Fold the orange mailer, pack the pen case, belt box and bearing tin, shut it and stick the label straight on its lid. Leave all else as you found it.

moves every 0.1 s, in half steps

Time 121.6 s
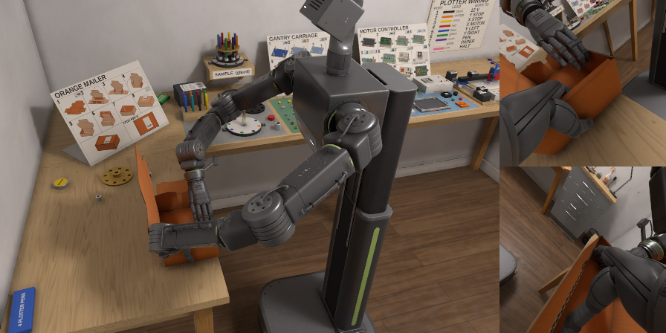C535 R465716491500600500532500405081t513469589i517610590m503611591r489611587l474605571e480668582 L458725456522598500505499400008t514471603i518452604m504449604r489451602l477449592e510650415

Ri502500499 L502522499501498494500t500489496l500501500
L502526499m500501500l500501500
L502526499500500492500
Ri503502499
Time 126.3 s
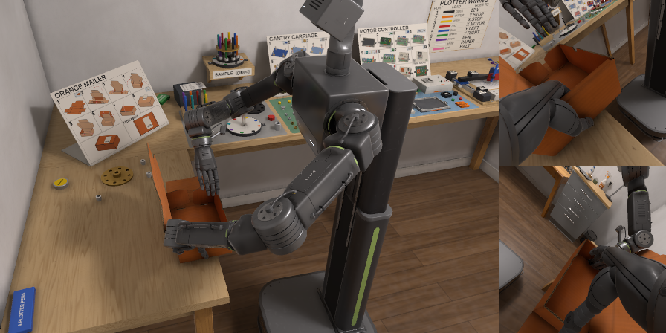C535 R469698511500600498528498404081t513469589i518610590m503611591r489611587l474605571e491672599 L468725459524597500505499400007t513471604i515451605m504453603r490454602l476453592e516649408

R491502551475532494500 Lt500501499i500497500m500497500r500497500l500497500
R492504539473534493500 L504502499t500501499i500497500m500496500r500496500l500496500
R493506537471534493500 L506490500501494504500t500508500i500491500m500491501r500491500l500492500
R493506537470536495500 L506478500500488510500t500516501i501486501m500485502r500488500l500486500e518478476
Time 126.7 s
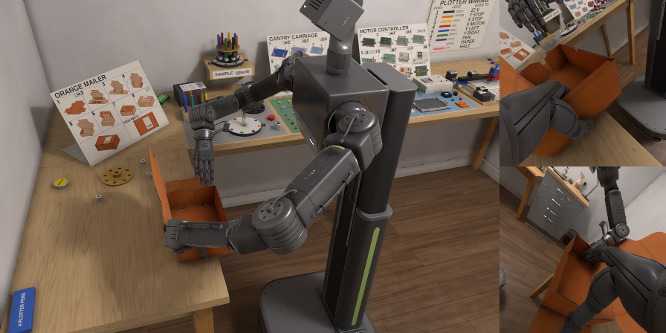C535 R467698519502598482508482402081t513469589i518610590m503611591r489611587l474605571e501672611 L468724460524597501506499400014t513474603i515447604m504448603r490449602l476448592e516649408

R495506538470536495500 L508468502499482514500t500519501i502481501m500481502r500484501l501482500
R495506538472536497500 L506458501498480518500t500519500i502480500m500480501r500482501l501479499
R497508538472536497500 L506440501497486520500t500517500i501482500m500482500r500479500l501483498
R496510540472536497500 L503418503497490522500i501489500m500488500
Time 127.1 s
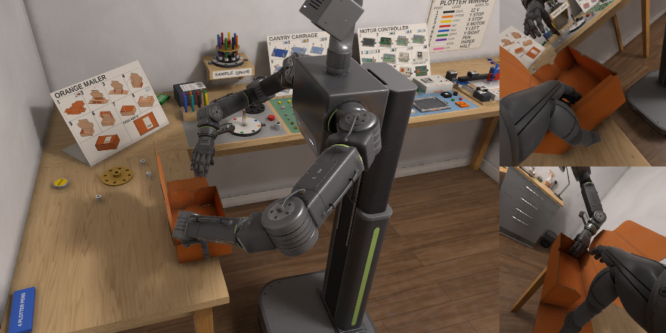C535 R466699525499594465487465407081t513469589i518610590m503611591r489611587l474605570e512670621 L469718460514599501516499401060t513496604i517423605m503425605r490428603l476424591e521643402

R498512543472536497500 L499406514497490522500r500491499l500494498e524444471
R499514547474536498500 L495412530497484520500
R501518554473538500500 L485442552497474514500
R505522561475538500500 L479476569498466508500r500499500
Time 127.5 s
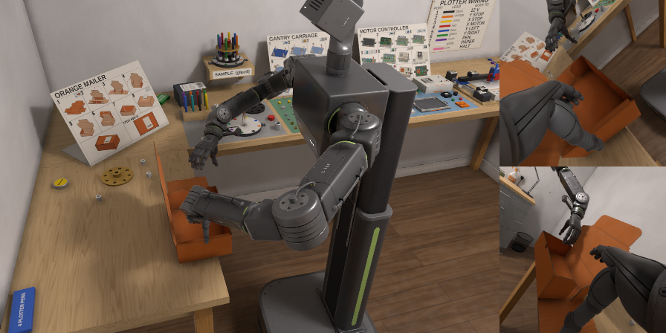C535 R465701532491586450467451420081t513469589i518610590m503611591r489611587l474605570e524667628 L467703464502600499525499403072t513503604i518418606m503419605r490419602l476418589e524634398

R510534575481540501500 L477500577499460504500
R517544587487538501500 L477512575501456502500
R529556598502530500500 L480514563500454500500e454484536
R537564600515518498500 L485516550500454500500e461494533
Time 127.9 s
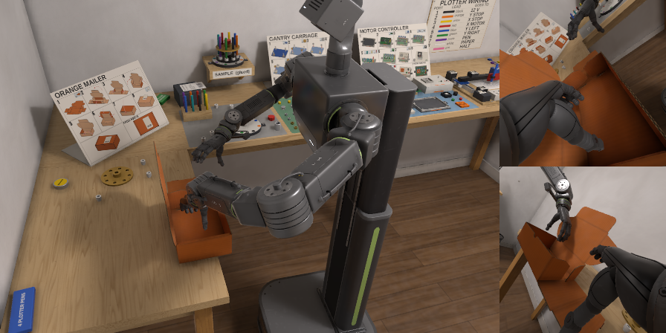C535 R467708546479582446451444434081t513469589i518610590m503611591r489611587l474605570e542668630 L463705476501600499549498413072t513503604i518418606m503419605r490418602l476418589e517632403

R539562590530504495500 L489516534500454500500e473504524
R538560580537494493500 L492518523501454502500
R531550565541486492500 L493524511501454502500
R527548556542482490500 L495532503500456502500
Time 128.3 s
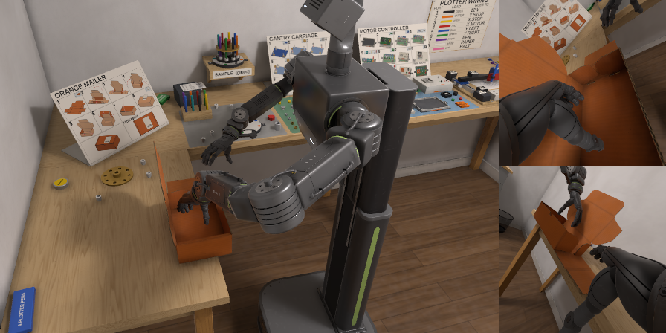C535 R473719561482591462449459424081t513469589i518610590m503611591r489611587l474605570e547660634 L461708482501600499570498429072t513503604i518418606m503419605r490418602l476418589e513634407

R524548545540482489500 L498552500500464502500
R521552538535486490500 L500570498500474502500
R516562527522496493500e466488504 L502582499
R510570517509506498500e503536486 L502578499500494500500
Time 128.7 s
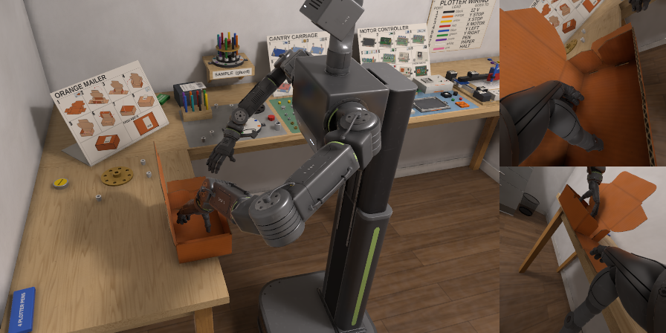C535 R476728569490598481454478414081t513469589i518610590m503611591r489611587l474605570e538651638 L460718481501600499581499442072t513503604i518418606m503419605r490418602l476418589e514645408

R507576506498512501500e532572473 L504562499
R505574497495512503500 L504544499
R504552493495508503500 L504524499
R501528494
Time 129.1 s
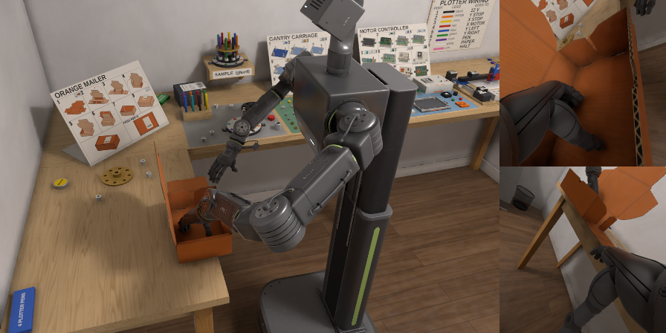C535 R477740569488597480449476417081t513469589i518610590m503611591r489611587l474605570e543663633 L460726482500600500582500443072t513503604i518418605m503419604r490418602l476418589e515650410

L503516497i500501500
Lt499500500
Lm501499502
hold
Lt499499500i500501500
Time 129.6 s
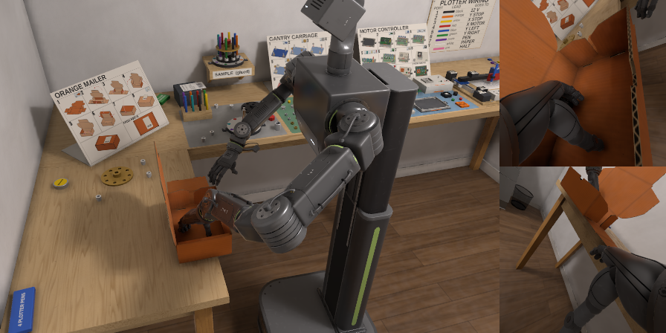C535 R477742569487597479449476418081t513469589i518610590m503611591r489611587l474605570e544664632 L460726482499600500582501443072t513503604i518418605m503419604r490418602l476418589e515650410

R499498498
Lm501498503
hold
Li500501500
hold
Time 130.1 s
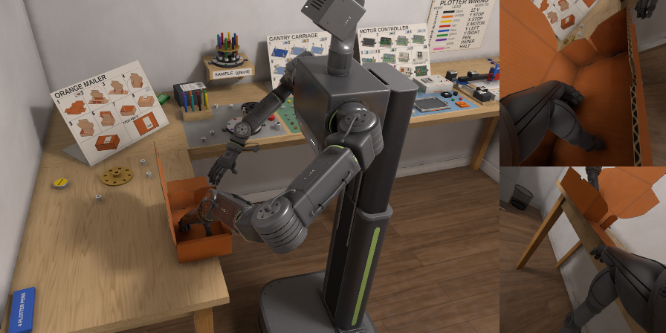C535 R477741569487597479449476418081t513469589i518610590m503611591r489611587l474605570e544664632 L460726482499600500582501443071t513503604i518419605m503419605r490418602l476418589e515651410

Lt498499500
Li500499500m501497502
R479502486495502503500t500505505i500493505m500494505r500495505l502495506
R441506465485502509500t500510508i500488509m500488509r500489509l502490510
R424490458483502512500t500511508i500487509m500488509r500488509l502489510
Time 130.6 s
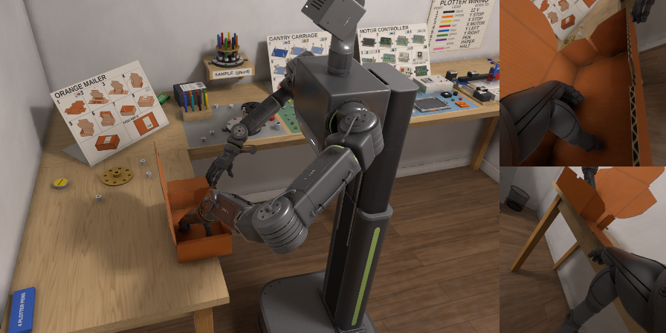C535 R472742566484596475449471419081t513475595i518602596m503603597r489604594l476598578e544668630 L460726482499600500582501443072t513503604i518418605m503419605r490418602l476418589e515651410

R438458474t500508506i500488508m500487508r500487508l501489509
R465428493495500505500t500505503i500488507m500488507r500488507l500490507
R480416499498498501500t500503502i500489506m500488504r500488505l500490507e472440538 Lm501498502
R485416492498496500500t500504502i500487503m499488502r500489503l500491505e466436537 L504518499
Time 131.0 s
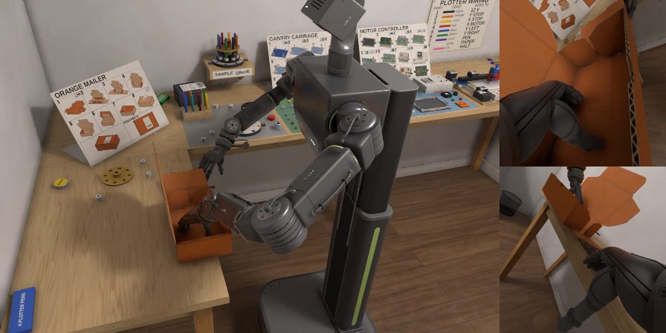C535 R465731564481594471450466420081t513482600i518588604m504587605r489589602l477586587e540668630 L460726482499600500582501443072t512502604i518418605m503418605r490418602l476418589e515651410

R485416484500492500500t500506503i500488501m499489500r500490501
R488416474500488498500t500508504i500495500m500495500r500494500l500495502
R490416465500482500500t500510504i500496500m500496500r500495500l500498501
R495420455500478500500t500512502r500495500l500498501
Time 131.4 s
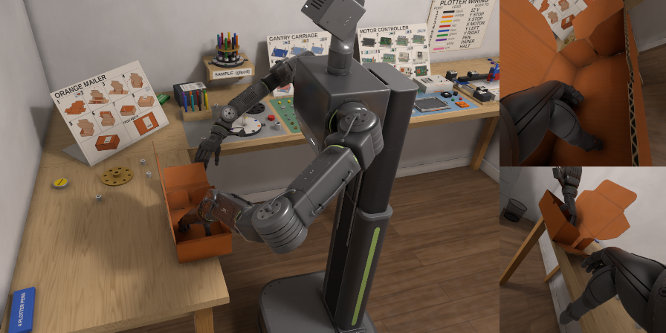C535 R463716559484594470456466417074t513491604i518579605m503578605r489580602l477580590e533658635 L460726482498600500582501443072t512502604i518418605m503418605r490418602l476418589e515651410

R497426448500474500500t500511501
R496434441500470500500t500505500
R496442435498468500500t500504500 Lm502499502
R495452431498466500500t500506501i500496500m500498500
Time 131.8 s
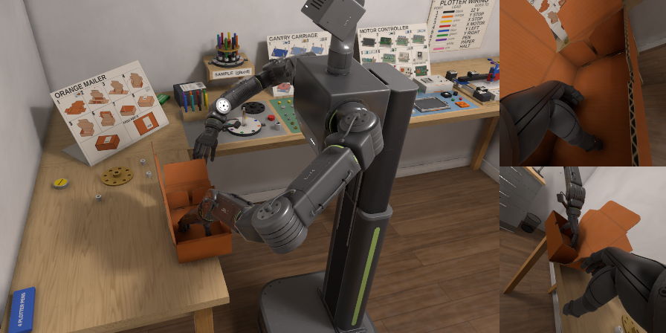C535 R463705550489594468472466410064t513500605i518576606m503577605r489577602l477579590e526657634 L460726482498600500582501443072t512502604i518418605m503418605r490418602l476418589e515651410

R494462426500464500500t500514501i500493500m500496500 Lt500500501
R492472424500464500500t500501500i500501500m500501500l500499501
R490482425498464500500t500497499
R487490427494466499500m500504500
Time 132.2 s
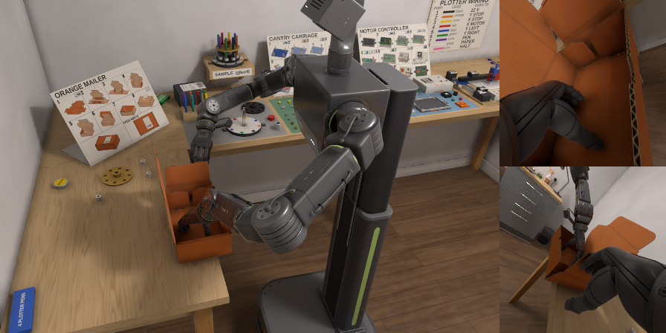C535 R462701537497594466491466407059t513504605i518575606m503576605r489577602l477578590e517666626 L460726482499600500582501443071t513502605i518418605m503418605r490418602l476418589e515651410

R487498429494466499500m500503500 Lt500496501i500504501m501501501
R484506432494466500500i500502500 Lt500487501i500508501m500504500
R481512435494466500500 Lt501478500i500513501m500507500
R479516443494466500500 Lt501474500i500513501m500508501
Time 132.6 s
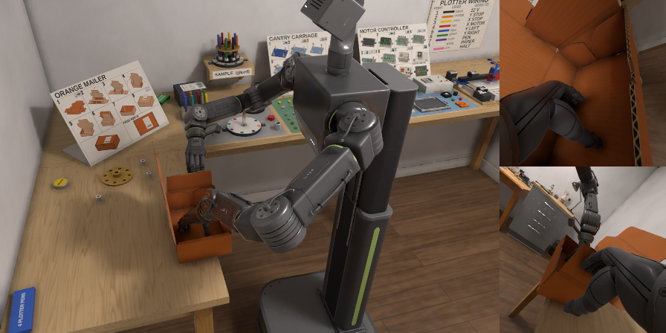C535 R459702526504592462510462408062t513502604i518575606m503578605r489577602l477578591e507675614 L460725482500600500582500443066t512499606i517422606m503420605r490418602l476418589e515650410

R475520451494468499500i500503499m500499500 Lt501476500i500512501
R476524457496470499500e450514436 Lt501484500i500507501m501504501
R474526465498474500500i499505499e449500448 Lt501493500i500502500m501500500
R474526471500480500500i499505499e454490460 Lt501499500i500499500m500498500
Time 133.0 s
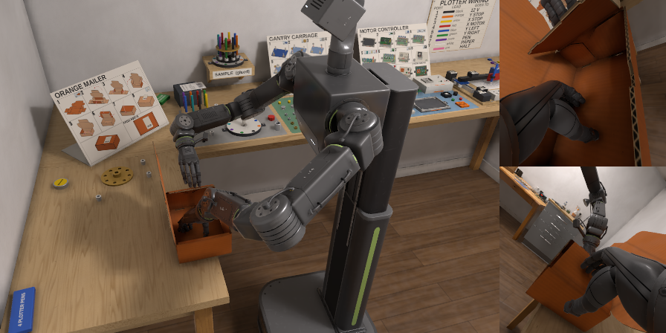C535 R455705519512591461527459413062t513502604i518578605m504576605r489577602l477578591e499678602 L460725482501600500582499443053t512490606i517425606m503424605r490418602l476418589e514650410

R472526479500484500500e461488466 Lt501504500i500498500m500497500
R478524482504488501500i500499500e468488471 Lt501506499i500497499
R481520487508492502500e472486479 Lt501508499i500496499m500497500
R486514490507496504500e481488487 Lt501509499m500497500
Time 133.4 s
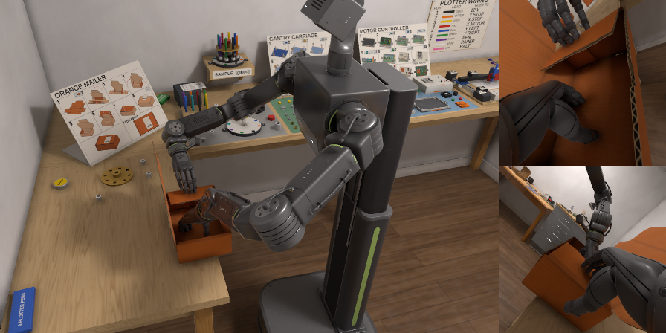C535 R451709516514592463533461414063t513502604i517578605m504577605r489577602l477578591e492675597 L460725482501600500582499442054t512491605i517425606m503423605r490418602l476418589e514650410

R493508496505498503500i500499501m499500500 Li500495500
Lt500510500
hold
R499502498 Lm500497500
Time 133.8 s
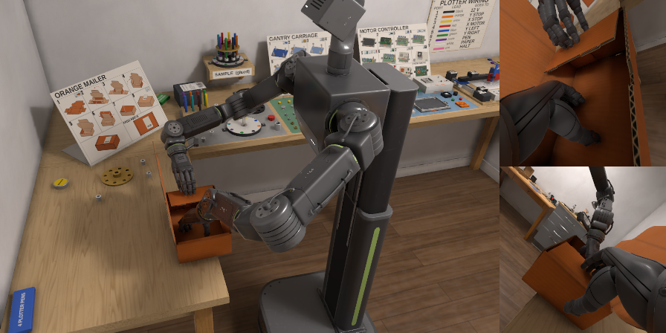C535 R451709516514593465534462414063t513502604i517577606m503578605r489577602l477578591e491674596 L460725482500600500582500442060t512496606i517425606m503421605r490418602l476418589e514650410

Rm500498501 Li500495499
R498504493506498501500t500506500i500496499m500494500r500495500l500492501 Lt500505499
R494508484511494505500i500496500m500495500e478482488
R493516478521494507500t500506500i500496500m500495500r500495500e469476484
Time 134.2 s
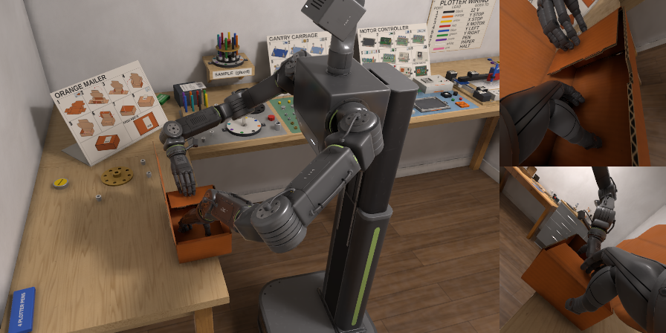C535 R450710514513594468537466413055t513507604i517574605m503575605r490573602l477571592e490674595 L460726482500600500582500442066t512500605i517424605m503420605r490418602l476418589e515650410

R495522478526496511500t500505500i500494500m500495500r500495500l500495500e471476483
R500530482530498512500t500505500m500495500r500495500l500495500e480486483
R506538485530500514500t500505500i500501500m500500501r500495500l500495500e487492484
R507540489529500509500t500504500m500502500r500495500l500495500
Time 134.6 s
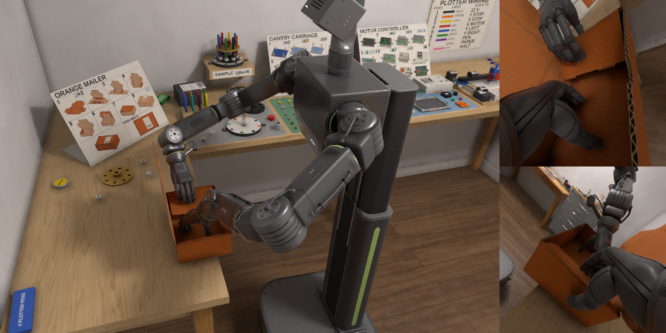C535 R450715512507599485539484410047t513512604i517572605m503572605r490567602l477565592e485670592 L460726482500600501582501442066t512501605i517424605m503420605r490418602l476418589e515650410

R506536493526500504500t500504500i500502500r500495500l500495500
R505528497525500498500t500504500r500501500l500495500e480484481
R504524499526500496500t500504500r500501500l500495500e476478480
R501526502523498491500t500506499i500496500m500498500l500508500e475478475
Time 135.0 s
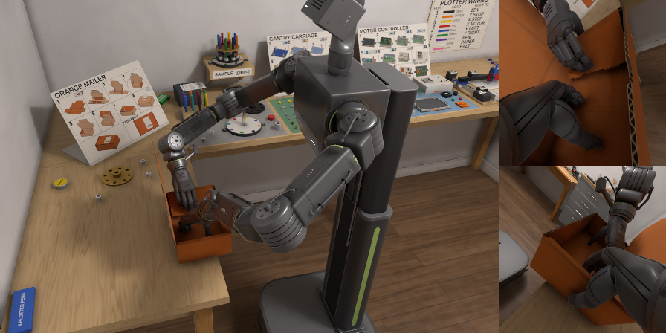C535 R451720511507600500540497408045t513515604i517573605m503573605r489568602l477559592e483668589 L460726482500600501582501442066t512501605i517424605m503420605r490418602l476418589e515650410

R500532502518498484500t500506499r500499500e477484467
R497528503511500482500t500506499i500495500m500497500r500498500l500507500e479488468
R495518503507500487500t500506499i500495500m500497500r500497500l500501500e484488480
R497508505t500507499i500495500m500497500e489488493
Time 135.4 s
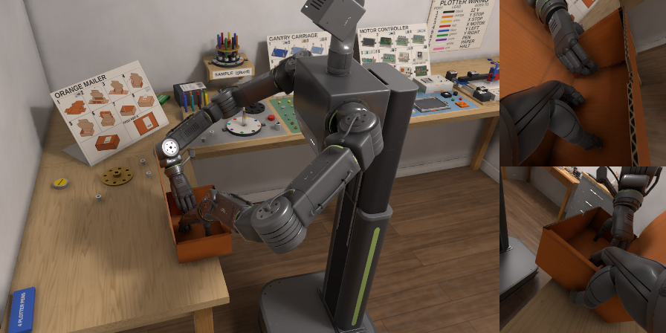C535 R451724512516599507540500408037t513519604i517568605m503570605r489566602l477568592e479666584 L460726482500600501582501442066t512501605i517424605m503420604r490418602l476418589e515650410

R497502505t500508499i500495500m500497500r500497500l500498500e492488500
Rt500509499i500495500m500497500r500497500l500498500e495488503
R497500505t500509499i500494500m500496500r500496500l500497500
Rt500510498i500492499m500496499r500496499
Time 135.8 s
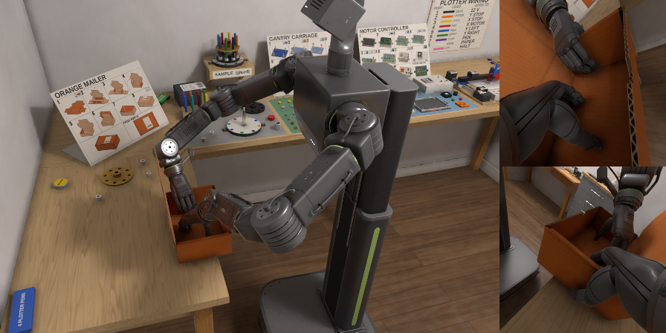C535 R451724513516598507540501408029t513524604i517565605m503566605r489563602l477565592e478664584 L460726482500600501582501442066t512501605i517424605m503420605r490418602l476418589e515650410

R499500504t500511497i500491499m500496499r500496499l500497500
R499500504t501512497i500490499m500496500r500496499l500497500
R499500506t501513496i500490498
R497500505t501514496i500490498m500496500r501496500
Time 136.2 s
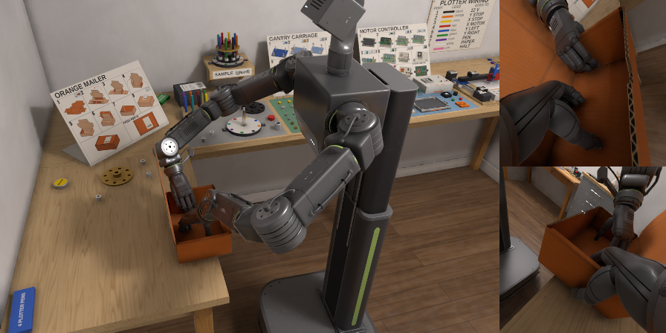C535 R451724514516598507540500408025t513526603i518564605m503564605r489561602l477562592e478664585 L460726482500600501582501442066t512501605i517424605m504420604r490418602l476418589e515650410

R497500505t501515495i500488498m500495499l500498500
R496500507t501516495r501495499
Rt501517494i499486497m500494498r500494499
R498500508t502517494i499485497m500493498
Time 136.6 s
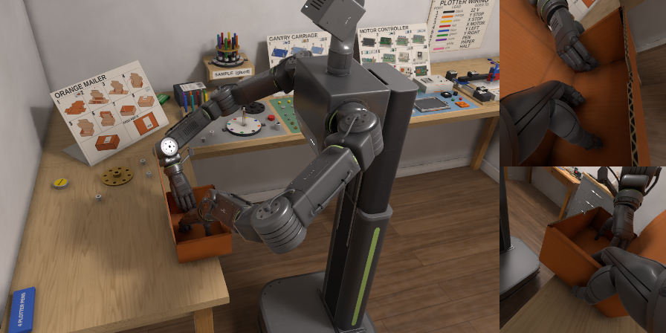C535 R451724514516598507540500408023t513528603i517563605m503563605r490561602l477561592e478664585 L460726482500600501582500442066t512500605i518424605m504420604r490418602l476418589e515650410

Rt502518493i499484496
Rt502518493m500493499r500494499l499499500
Rt503519492i500485496r500494499l499498500
R498498501t503519492i500485496m500494498r500494499
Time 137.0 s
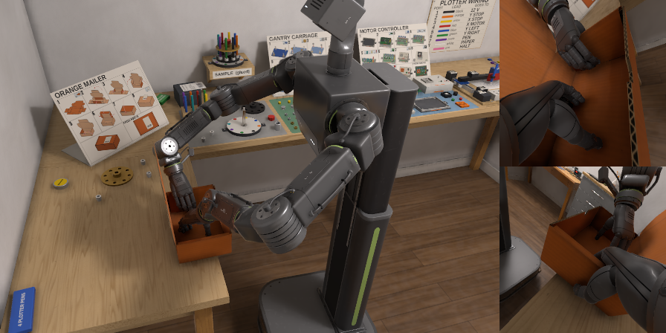C535 R451724515516598507540501408016t513531603i517559605m503559605r489557602l477559592e478664586 L460726482500600501582500442066t512501605i518424605m504420604r490418602l476418589e515650410

Rt503521491i500484496m500494498r501494499l500498500
Rt503522490m500494498
Rt504523489i500484495r501494499l500498500
Rt504524488i500484495m500495499l500498500
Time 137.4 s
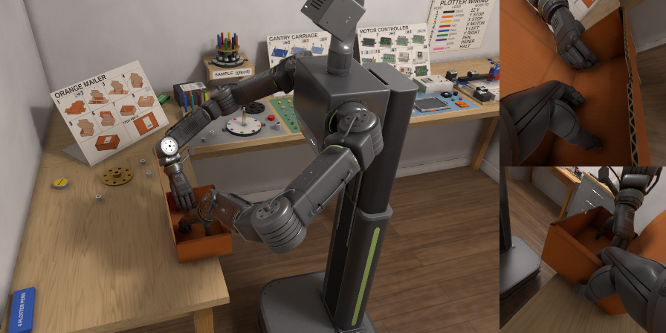C535 R450724515515599508540501409011t513532603i518556605m503556604r490554602l477557592e478664586 L460726482500600501582501442066t512501605i517424605m503420604r490418602l476418589e515650410

Rt504525488i499484495m500495499r500495498l500498500
Rt504526486i499483494m500495499r500495498l500498500
Rt504528485m501495499r500495499l500498500
Rt505529484i499483494m501495499l500498500
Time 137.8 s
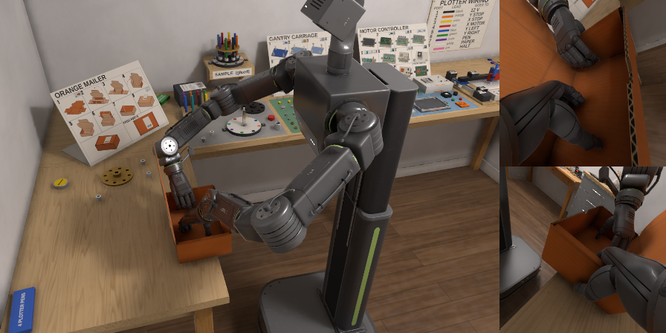C535 R450724515515599508541501409006t513534603i518552604m504552603r490550601l477555592e478663586 L460726482500600501582501442066t512501605i517424605m503421605r490418602l476418589e515650410

Rt505530483l500498500
Rt505531481i499483493m500494498l500498500
Rt505532481l500498500
R501502496499502496500t504527485i501486494m500496498
R501508496500502492500t503522489i502489496m500498499r500499500
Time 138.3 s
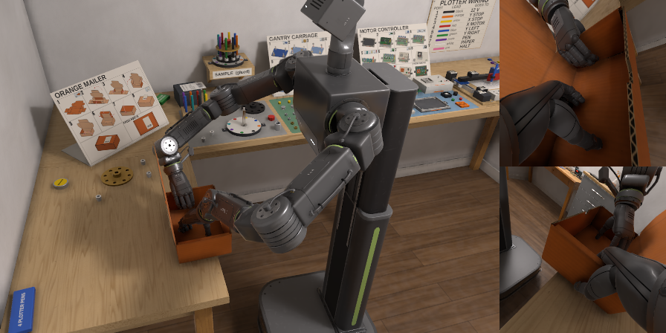C535 R450724516515599508540501409004t513535603i515551604m504551603r490549601l477552592e478663586 L460726482500600501582501442066t512501605i517424605m503421605r490418602l476418589e515650410

R499512496502502490500t503519491i502491497m500499499e492496482
R501516496502500490500t502517493i501492498m500499500e490494481
R501520496502500490500t502515494i500494498m499500500e492496482
R501524496502502490500t501514494
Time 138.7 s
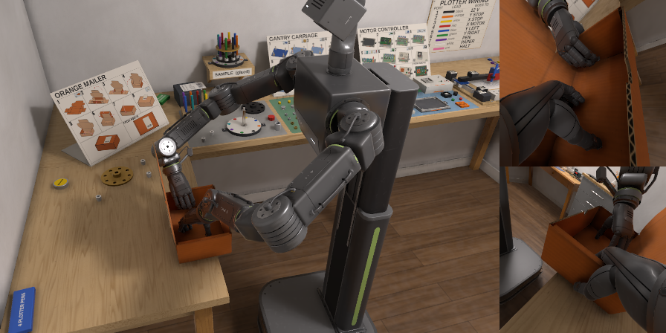C535 R450724515518598508540500409005t513533604i518551604m504551603r490549601l477552592e477662584 L460726482500600500582500443066t512500605i517424605m503420604r490418602l476418589e515650410

R500526498t501515494i499495498r499500500
Rt501514494m500501500
Rt501514495i500496499
hold
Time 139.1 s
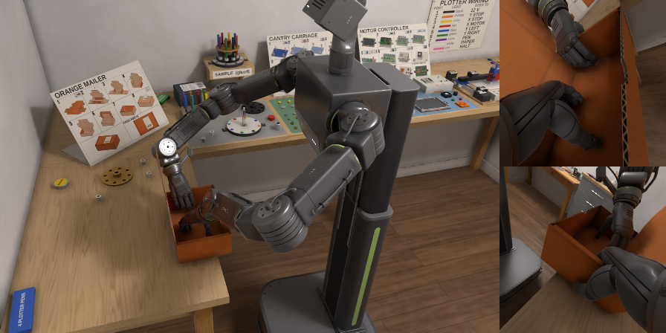C535 R450725515517598508540501408006t513533603i517551604m503551603r489549601l477552592e477662584 L461726482500600500582500443066t511500605i517423605m503420604r490418602l476418589e515650410

hold
R500522498503500488500t501513495
hold
hold
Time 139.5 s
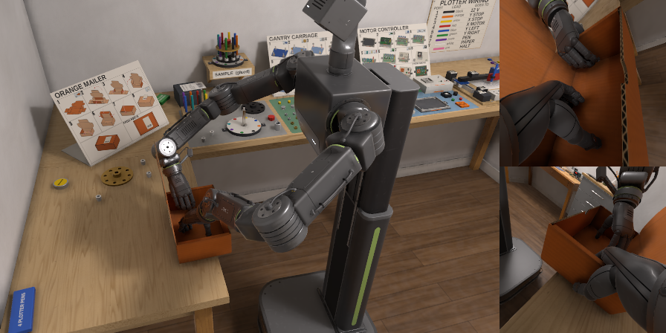C535 R450725515518598508540500408006t514533604i518551604m503552603r489549601l477552592e477662584 L461726482500600500582500443066t511500605i517423605m503420604r490418602l476418589e515650410

hold
Rt500507498i500498499
Rt499500500i500501500
Rt500499500m500501500r500501500l500501500
Rt500499500i500502500m500502500r500502500l500502500
Rt500499499i500503500m500503500r500503500l500503500
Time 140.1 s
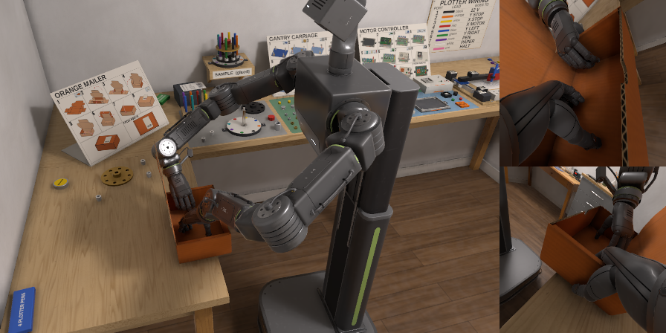C535 R450725515518598508540500408011t514529604i518552604m503553603r489550601l477554592e477662584 L461726482500600500582500443066t511500605i517423605m503419604r490418602l476418589e515650410

Rt500499499i500503500m500504500r500504500l500504500
Rt499491500i500506501m500507501r500508501l500508500
Rt499489500m500505501r500508501
hold
